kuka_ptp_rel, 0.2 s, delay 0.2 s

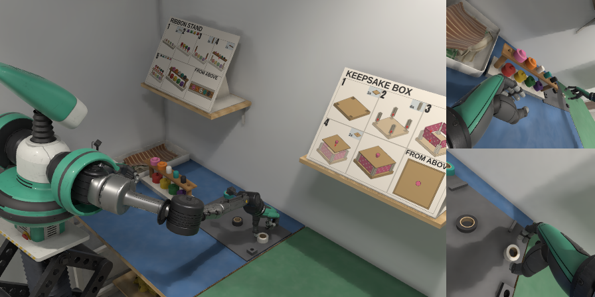R joints 76 72 -88 79 73 -35 22, 575 -475 54, 1 1 -100, 99 -11 1, 56, tips 15 11 124, 24 82 125, 6 82 125, -10 40 66, -22 39 60. L joints 0 13 5 108 73 -63 29, 460 106 90, -6 -97 -24, -96 -1 26, 22, tips 15 -28 124, 21 -66 126, 4 -66 125, -13 -66 122, -27 -68 109. Torso joints 242. Base. Camera -641 -1279 1165, 68 56 -47, 64 -77 1

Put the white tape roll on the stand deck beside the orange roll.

R: PTP_REL {A1 -1.22, A2 -0.94, A3 -0.21, A4 -1.23, A5 -0.34, A6 1.46, A7 0.26}
R: GRIP(56.0)
L: PTP_REL {A1 -0.04, A2 0.00, A3 0.01, A4 0.05, A5 0.01, A6 0.00, A7 0.00}
L: GRIP(22.3)
